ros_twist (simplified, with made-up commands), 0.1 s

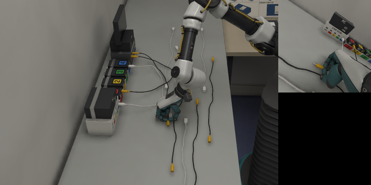R 490 -403 845, 12 7 -99, 50 -87 0, 0, tips 18 35 106, 19 49 108, 7 43 69, -10 40 61, -21 40 56. Base. Camera 1326 207 1815, -59 -52 -62, -61 79 -8

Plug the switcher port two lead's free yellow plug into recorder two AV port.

twist: {linear: {x: 0.000, y: 0.000, z: 0.000}, angular: {x: 0.00, y: 0.00, z: 0.00}}
gripper: {position: 0.001}
thumb: {thumb_x: 0.000, thumb_y: 0.000, thumb_z: 0.000}
index: {index_x: 0.000, index_y: 0.000, index_z: 0.000}
middle: {middle_x: 0.000, middle_y: 0.000, middle_z: -0.010}
ring: {ring_x: 0.000, ring_y: 0.000, ring_z: 0.000}
little: {little_x: -0.003, little_y: 0.001, little_z: -0.013}
cmd_vel: {linear: {x: 0.000, y: 0.000}, angular: {z: 0.00}}
